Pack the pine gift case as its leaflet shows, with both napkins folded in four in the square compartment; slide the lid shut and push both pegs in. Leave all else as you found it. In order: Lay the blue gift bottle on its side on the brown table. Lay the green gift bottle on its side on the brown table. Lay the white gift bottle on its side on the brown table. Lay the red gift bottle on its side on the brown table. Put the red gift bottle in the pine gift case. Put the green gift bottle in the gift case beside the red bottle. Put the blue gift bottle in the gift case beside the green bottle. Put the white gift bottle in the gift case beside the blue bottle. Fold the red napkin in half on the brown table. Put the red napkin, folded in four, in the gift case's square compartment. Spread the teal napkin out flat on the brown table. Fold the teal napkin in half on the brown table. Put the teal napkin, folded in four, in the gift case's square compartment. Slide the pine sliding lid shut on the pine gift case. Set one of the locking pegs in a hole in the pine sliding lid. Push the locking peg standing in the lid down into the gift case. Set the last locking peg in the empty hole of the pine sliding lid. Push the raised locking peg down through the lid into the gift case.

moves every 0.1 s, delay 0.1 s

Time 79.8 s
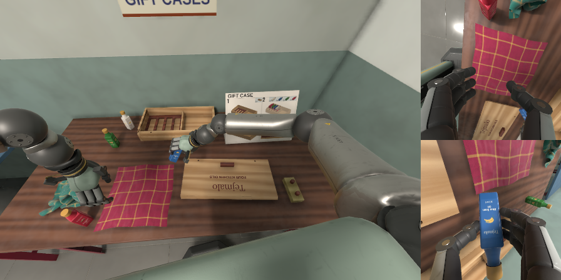C550 R462655363439576520422438497032t500474644i523524646m500524646r477524646e577578329 L407629303500600500479500598056t500538645i523464646m500464646r477464646e363528252 E488550

R553498492484517504500e544497483
R553498492484517504500
R553498492484517503500
R554497492483517503500
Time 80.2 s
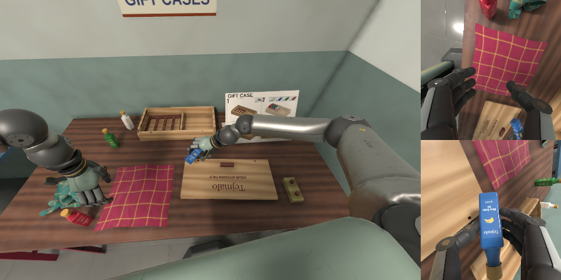C550 R484655360439577517429437532032t500474644i523524646m500524646r477524646e597577322 L407629303500600500479500598056t500538645i523464646m500464646r477464646e363528252 E488550

R554498491483518503500
R553498491484518503500
R552498491484517502500
R553498492483517502500e529485475
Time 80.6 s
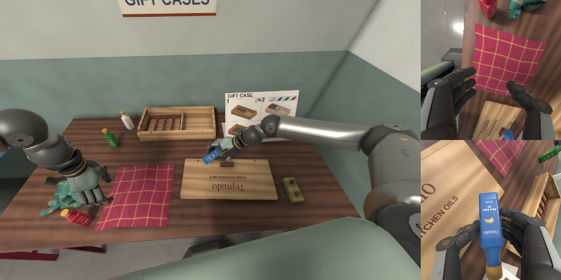C550 R507654357440579515445446564032t500474644i523524646m500524646r477524646e614574310 L407629303500600500479500598056t500538645i523464646m500464646r477464646e363528252 E488550

R552498492484517502500e526484475
R553498492484517502500
R553498491484518502500
R553498491484518502500
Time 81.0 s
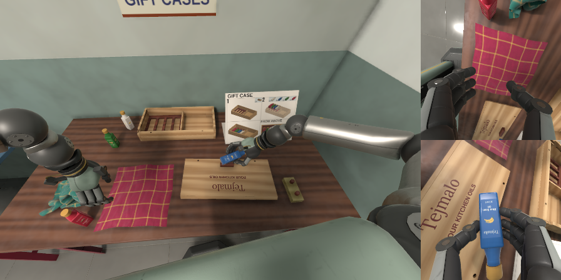C550 R530654354441580511466463587032t500474644i523524646m500524646r477524646e626568298 L407629303499600500479500598056t500538645i523464646m500464646r477464646e363528252 E488550

R553498492484518502500
R551498493484517502500
R542498493487514502500
R531498494490510501500
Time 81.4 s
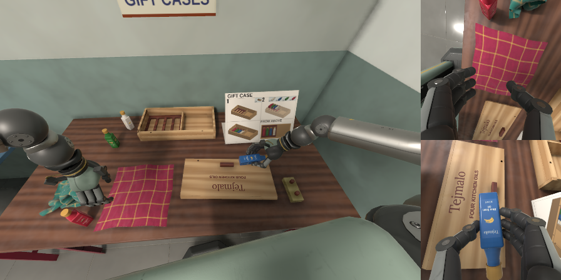C550 R553653351441581508493485599032t500474644i523524646m500524646r477524646e634562287 L407629303499600500479500598056t500538645i523464646m500464646r477464646e363528253 E488550

R517499497494506500500
hold
hold
hold
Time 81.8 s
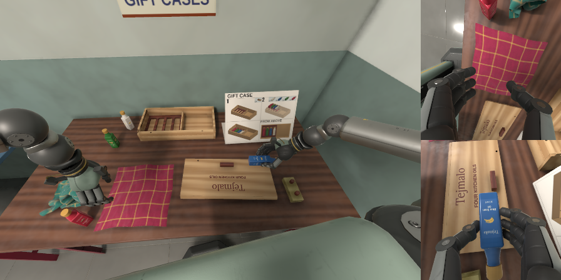C550 R562653349441581506503495600032t500474644i523524646m500524646r477524646e636560284 L407629303499600500479500598056t500538645i523464646m500464646r477464646e363528253 E488550

hold
hold
R499498498
hold
R499499499
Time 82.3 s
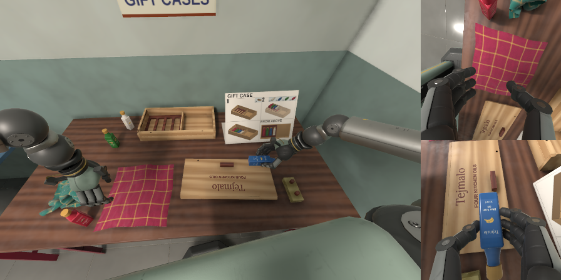C550 R561653349441581506503495600032t500474644i523524646m500524646r477524646e636560284 L407629303499600500479500598056t500538645i523464646m500464646r477464646e363528252 E488550

hold
R499499499
hold
B501502501
B504507504
B509515509
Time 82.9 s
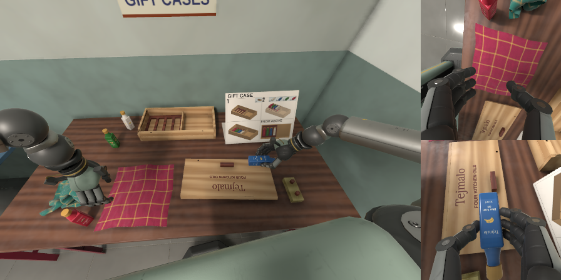C550 R561653349441581506503495600032t500474644i523524646m500524646r477524646e636560284 L406629303499600500479500598056t500538645i523464646m500464646r477464646e362528253 E488550

B514524515
B518532520
B521539523
B525546527
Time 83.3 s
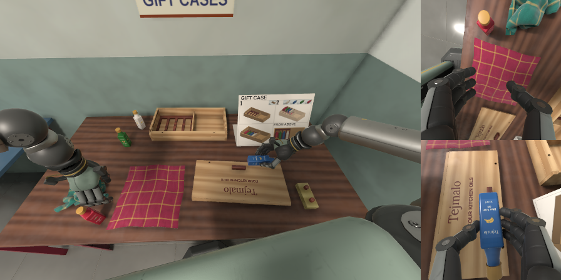C550 R560653350441581506503495600032t500474644i523524646m500524646r477524646e637560282 L406629303499600500479500598056t500538645i523464646m500464646r477464646e364528253 E488550

B528551530
B530555533
B531558536
B531559536
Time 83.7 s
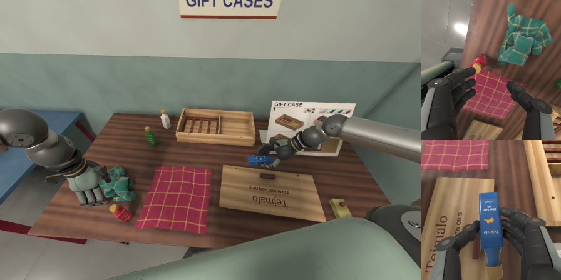C550 R561653349441581506503495600032t500474644i523524646m500524646r477524646e639560281 L406629303499600500479500598056t500538645i523464646m500464646r477464646e366528253 E488550

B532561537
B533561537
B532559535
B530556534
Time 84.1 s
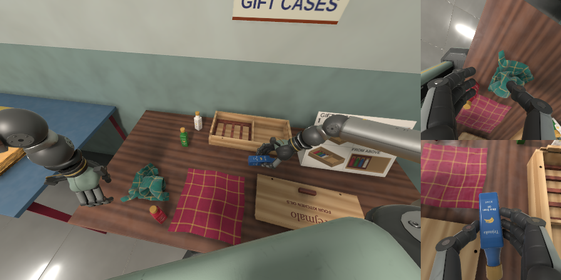C550 R561653349441581506503495600032t500474644i523524646m500524646r477524646e640560281 L407629303499600500479500598056t500538645i523464646m500464646r477464646e367528253 E488550

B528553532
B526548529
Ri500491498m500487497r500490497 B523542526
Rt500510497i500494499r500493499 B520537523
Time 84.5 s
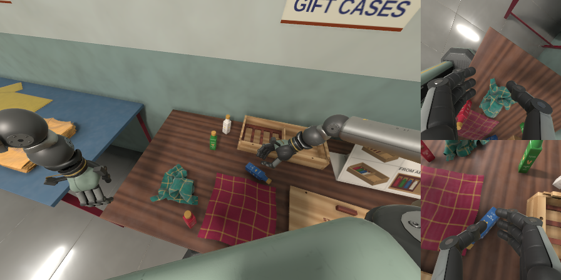C550 R562653349441581506503495600012t500487641i523516644m500517644r477517645e640560281 L407629303500600500479500598056t500538645i523464646m500464646r477464646e366528253 E488550

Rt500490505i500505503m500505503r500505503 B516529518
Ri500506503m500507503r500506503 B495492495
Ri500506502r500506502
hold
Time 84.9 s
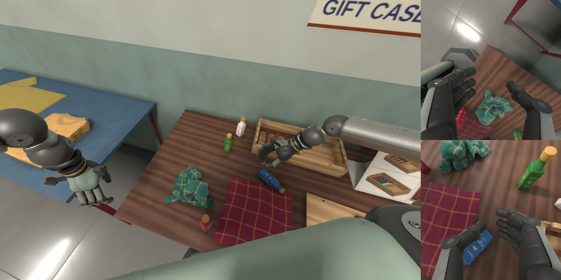C550 R565652348443582505502495600019t500482644i523518647m500519646r477519646e642560284 L410631302502600499479501598056t500538645i523464646m500464646r477464646e369527249 E488550

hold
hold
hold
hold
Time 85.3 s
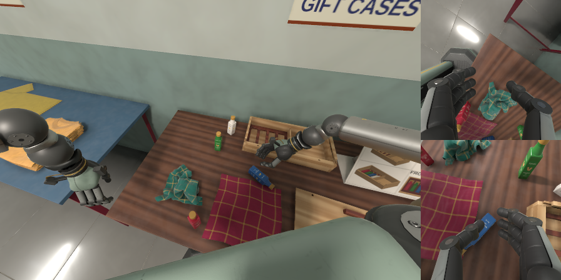C550 R560653350441580506503495600023t500479645i523520647m500520647r477520647e634560284 L405629303499600500479500598056t500538645i523464646m500464646r477464646e361528253 E488550

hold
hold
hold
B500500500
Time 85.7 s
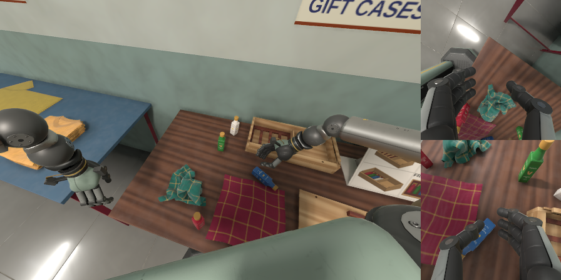C550 R561653349441581506503495600023t500479645i523520647m500520647r477520647e636560284 L407629303499600500479500598056t500538645i523464646m500464646r477464646e362528252 E488550

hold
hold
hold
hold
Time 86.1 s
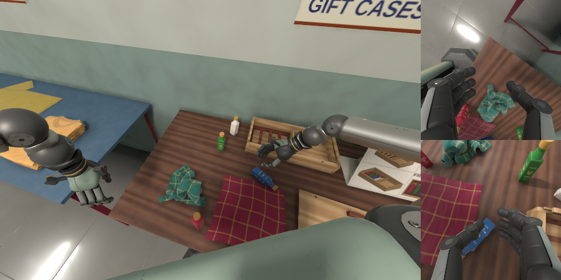C550 R561653349441581506503495600023t500479645i523520647m500520647r477520647e636560284 L407629303500600500479500598056t500538645i523464646m500464646r477464646e363528252 E488550

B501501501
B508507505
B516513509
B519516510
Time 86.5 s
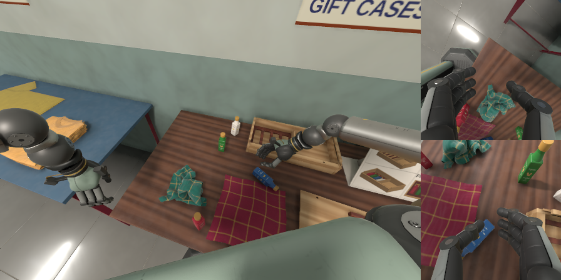C550 R560653350441580506503495600023t500479645i523520647m500520647r477520647e635560284 L406628304499600500479500598056t500538645i523464646m500464646r477464646e362528254 E488550

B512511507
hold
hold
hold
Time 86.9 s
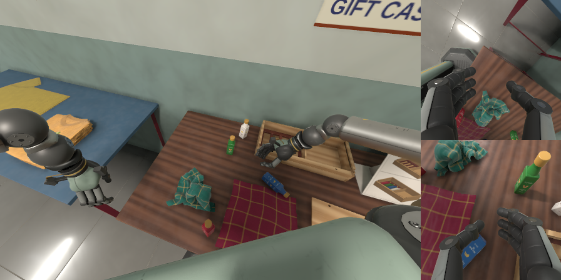C550 R562653348442581505503495600023t500479645i523520647m500520647r477520647e638560282 L408630302500600499479501598056t500538645i523464646m500464646r477464646e365528251 E488550

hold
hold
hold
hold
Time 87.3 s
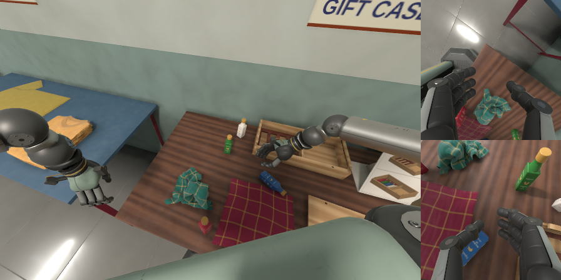C550 R561653350441581506503495600023t500479645i523520647m500520647r477520647e635560284 L406629303499600500479500598056t500538645i523464646m500464646r477464646e362528253 E488550

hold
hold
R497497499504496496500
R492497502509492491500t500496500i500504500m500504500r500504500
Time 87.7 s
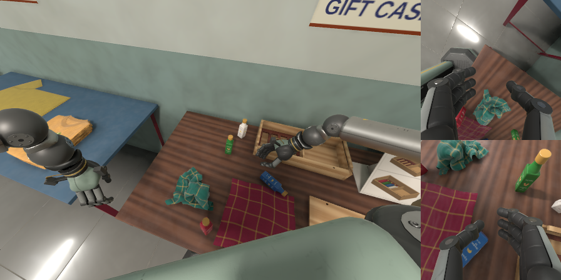C550 R561653349441581506503495600023t500479645i523520647m500520647r477520647e636560284 L407629303499600500479500598056t500538645i523464646m500464646r477464646e363528252 E488550

R486495503513489486500t500492500i500507500m500507500r500507500
R485494503516486482500t500489500i500510500m500510500r500510500
R483493502518484481500t500488500i500511500m500511500r500511500
R484494501518484481500t500488500i500512500m500512500r500512500
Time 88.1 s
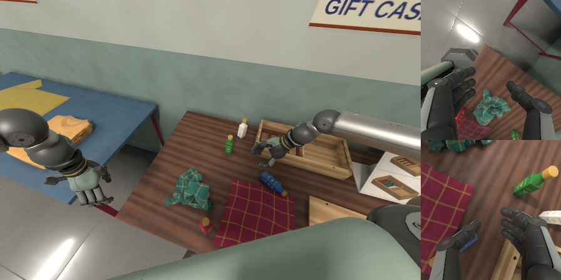C550 R556651351459590514480476595039t500471645i523528647m500528647r477528647e634561287 L407629303499600500479500598056t500538645i523464646m500464646r477464646e363528252 E488550

R484494502518485481500t500488500i500512500m500511500r500511500
R484494503518485481500i500508500m500508500r500508500
R483494503518484480500
R483494503517485480500
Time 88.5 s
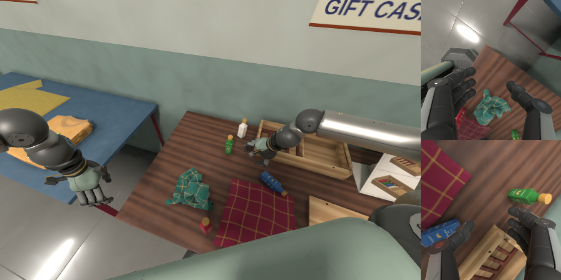C550 R549649353479592532450462578063t500459645i523540647m500539647r477539647e630563295 L407629303499600500479500598056t500538645i523464646m500464646r477464646e363528253 E488550

R483494503517485481500e475507530
R482494504516485480500e470507535
R480494504515486480500e461508539
R478494504514487481500e452502543
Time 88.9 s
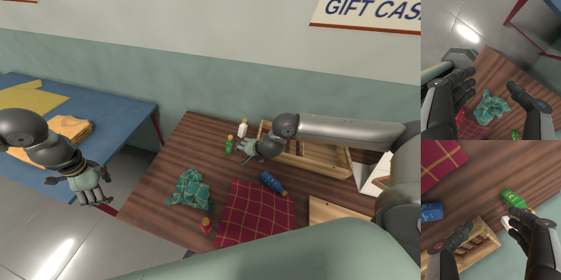C550 R542646355496586551423464553065t500458645i523540647m500540647r477540647e620567307 L407629303499600500479500598056t500538645i523464646m500464646r477464646e363528253 E488550

R479495504511490484500e449491543
R481496504508492487500e444469542
R483496503506493488500e436452539
R483496505506494487500e421446536
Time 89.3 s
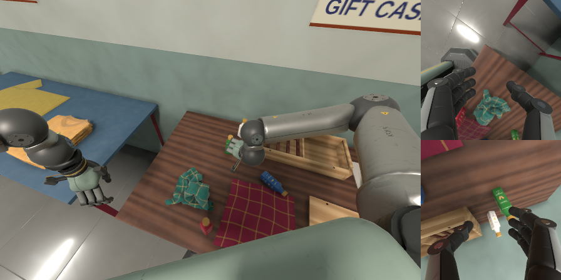C550 R533643358504576564409476535065t500458645i523540647m500540647r477540647e599562324 L407629303499600500479500598056t500538645i523464646m500464646r477464646e363528252 E488550

R482498506506494485500e411452525
R481503509506494484500e414469514
R480512511506494485500e424494506
R485520511504496488500e445508501
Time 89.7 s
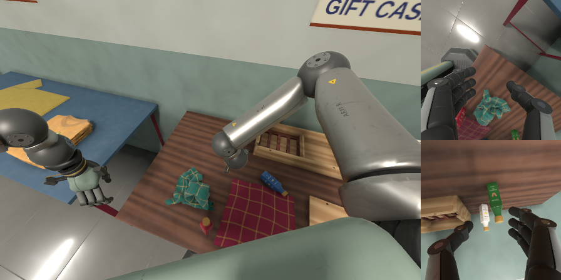C550 R525643362513567573403493524065t500458645i523540647m500540647r477540647e564542335 L407629303500600500479500598056t500538645i523464646m500464646r477464646e364528252 E488550

R495525508e467509499
R502520504e486505499
R503509501
hold
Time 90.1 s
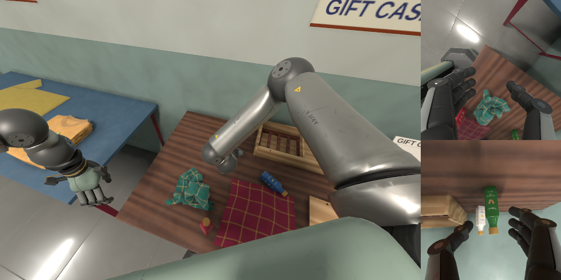C550 R522652366516564575402500521065t500458645i523540647m500540647r477541647e547545335 L407629303500600500479500598056t500538645i523464646m500464646r477464646e363528252 E488550

hold
R500499499500499500500
hold
hold
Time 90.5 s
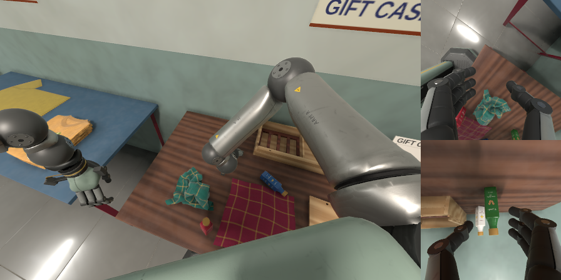C550 R522652366516564575402500520065t500458645i523540647m500540647r477541647e547545335 L407629303500600500479500598056t500538645i523464646m500464646r477464646e363528252 E488550

R502505505
R503511511500499501500
R504516517500498500500e521514502
R504518521500497500500e530519502
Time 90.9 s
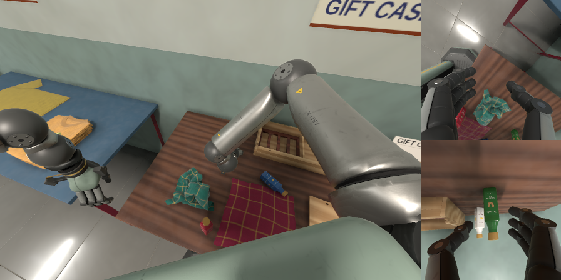C550 R523655369515564575402500520065t500458645i523540647m500540647r477541647e549547336 L407629303500600500479500598056t500538645i523464646m500464646r477464646e363528252 E488550

R505519521e528519501
R505518519t500502500i500498500m500498500r500498500e522518499
R503514515t500505500i500495500m500495500r500495500e517515499
R503511510t500509500i500491500m500491500r500491500e514513498
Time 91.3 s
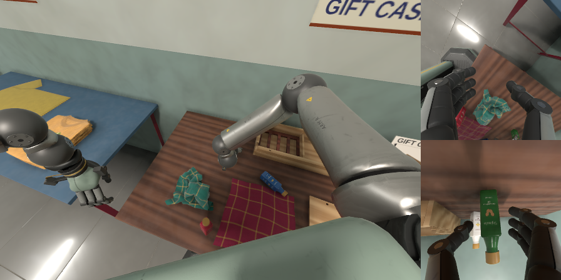C550 R524664378514565575402501518064t500458645i523540647m500540647r477540647e559555336 L407629303500600500479500598056t500538645i523464646m500464646r477464646e363528252 E488550

R501505505t500511500i500489500m500489500r500489500e508507499
Rt500512500i500489500m500489500r500489500
Rt500512500i500488500m500488500r500488500
R501499499t500503499i500498499m500498499r500498499
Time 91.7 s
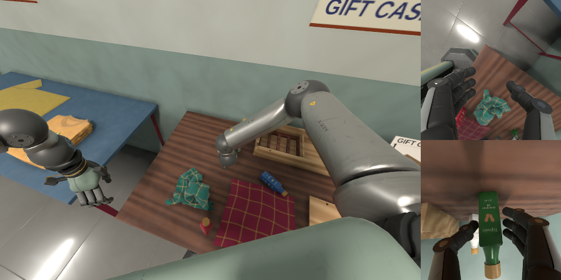C550 R524666381514565575402501518044t500468645i523529647m500530647r477530647e563559335 L407629303500600500479500598056t500538645i523464646m500464646r477464646e363528252 E488550

Rt500508498i500496499m500496499r500496499
Rt500515495i500493498m500494498r500494498
Rt500519494i500490498m500491498r500491498
Rt500517494i500490497m500491497
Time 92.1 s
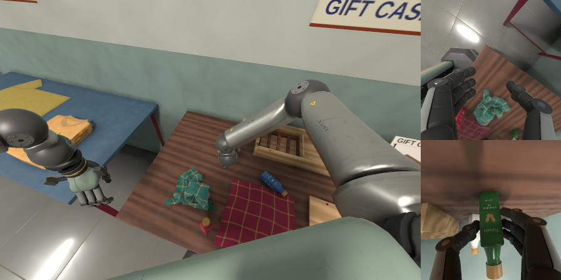C550 R524666381514565575402501518033t500474644i523525646m500525646r477524646e563558335 L407629303500600500479500598056t500538645i523464646m500464646r477464646e363528252 E488550

Rt500518494i500488497m500489497r500489497
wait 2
R500494499499502503500i500489497e512501500
R500488500496505507500e523501496
R501483500494508510500e530499496
R501479500492509512500e532498493
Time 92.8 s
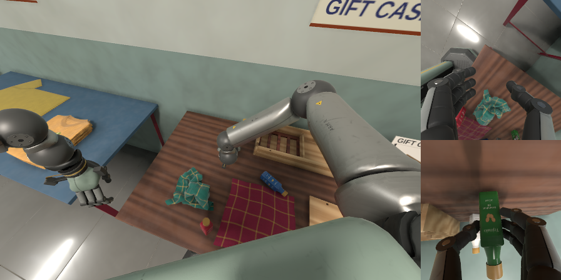C550 R524664381513567573402496521032t500475644i523524646m500524646r477524646e568558335 L407629303500600500479500598056t500538645i523464646m500464646r477464646e363528252 E488550

R501481499491510514500
R502486499490511516500
R502491497489513519500
R504496495488515522500
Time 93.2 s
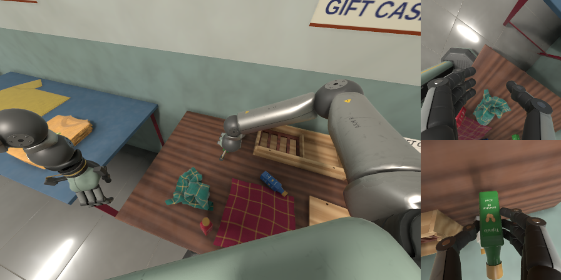C550 R525658380509579561409481537032t500475644i523524646m500524646r477524646e581557332 L407629303500600500479500598056t500538645i523464646m500464646r477464646e363528252 E488550

R506500493488515524500
R506501493487515524500
R506502493487515523500e531506483
R506502494486515523500e527506483
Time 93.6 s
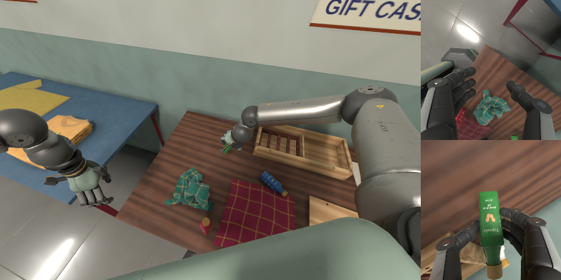C550 R526658378492589544431463562032t500475644i523524646m500524646r477524646e597558326 L407629303500600500479500598056t500538645i523464646m500464646r477464646e363528252 E488550

R506502494485516522500e524506484
R506502493484515521500e519506486
R506503493482515520500
R506503494481515519500
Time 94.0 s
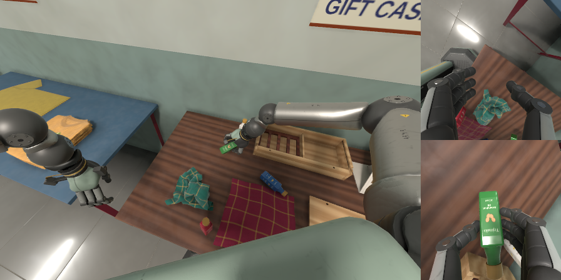C550 R528659375471592528460462583032t500475644i523524646m500524646r477524646e608560319 L407629303500600500479500598056t500538645i523464646m500464646r477464646e363528252 E488550

R506504493481515519500
R506505493481515518500
R506509494482514517500
R504515495485512515500
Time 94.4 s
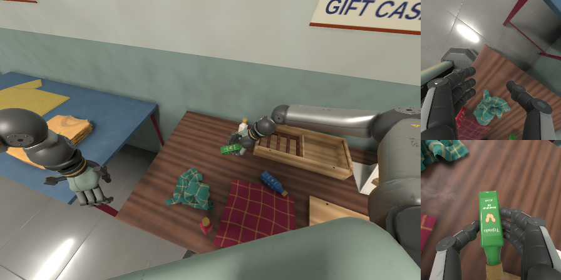C550 R530662372451586511490481598032t500475644i523524646m500524646r477524646e613564314 L407629303499600500479500598056t500538645i523464646m500464646r477464646e363528252 E488550

R503521496490509511500
R501524498494506507500
R500521499497503504500
R499515499498502503500
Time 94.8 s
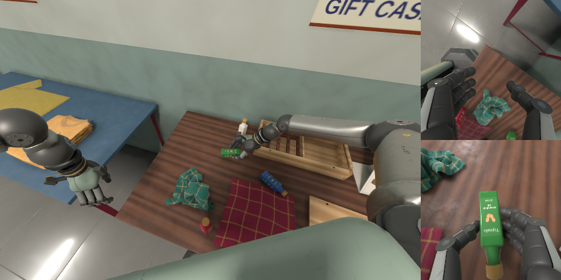C550 R531670370438578505506498600032t500475644i523524646m500524646r477524646e613572312 L407629303499600500479500598056t500538645i523464646m500464646r477464646e363528252 E488550

R500507499
hold
hold
R500499499t500513496i500492498m500492498r500492498
Rt500505499i500497500m500497500r500497500
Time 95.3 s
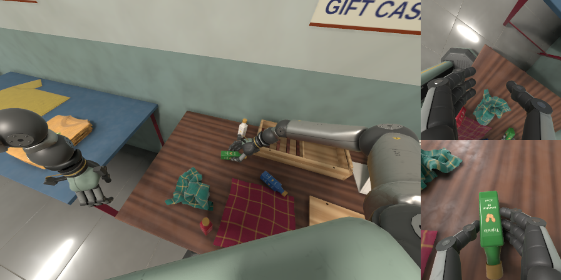C550 R531675370436577505508500600032t500475644i523524646m500524646r477524646e612575312 L407629303499600500479500598056t500538645i523464646m500464646r477464646e363528252 E488550

R500500499t500499500i500501500m500501500r500501500
hold
Ri500501500m500501500r500501500
Rt500500499m500501500r500501500
